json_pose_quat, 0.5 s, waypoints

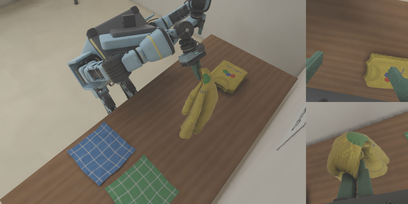R 595 -12 1210, 62 -5 -78, -10 -99 -1, 4. L 351 298 1131, 5 -1 -100, 9 100 -1, 110. Base. Camera 879 -669 1903, -39 47 -79, 74 67 4
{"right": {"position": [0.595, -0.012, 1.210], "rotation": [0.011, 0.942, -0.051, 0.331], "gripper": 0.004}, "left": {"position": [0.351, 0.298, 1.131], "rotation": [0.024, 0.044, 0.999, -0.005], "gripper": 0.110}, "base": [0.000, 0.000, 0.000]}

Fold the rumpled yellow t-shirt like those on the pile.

{"right": {"position": [0.629, -0.026, 1.308], "rotation": [-0.003, 0.878, -0.007, 0.479], "gripper": 0.000}}
